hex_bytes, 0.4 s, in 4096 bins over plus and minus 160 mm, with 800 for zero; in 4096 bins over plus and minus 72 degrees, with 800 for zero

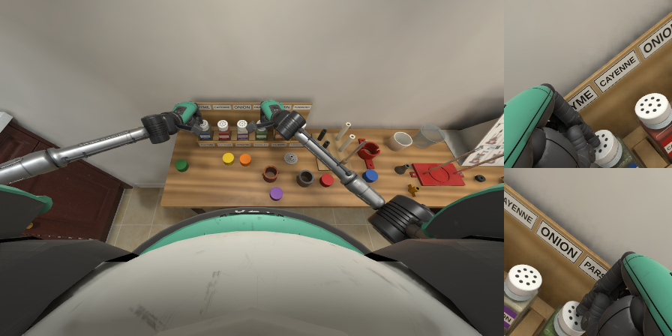R 43 503 452, -15 94 30, -17 -32 93, 0, tips 21 44 80, 18 48 125, 6 43 74, -10 40 67, -22 39 60. L -199 504 447, 13 94 32, -16 33 -93, 0, tips 21 -44 80, 18 -48 125, 6 -43 74, -10 -40 66, -22 -39 60. Base. Head 0 63. Camera 1434, 0 90 44, 100 0 0

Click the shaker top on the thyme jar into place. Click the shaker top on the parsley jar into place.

7F47BA8C8800800800FFF8008008008008008008008008008008008008008008007EF8498C5800800800FFF8008008007F47FB7FA800800800800800800800800800800800800800800
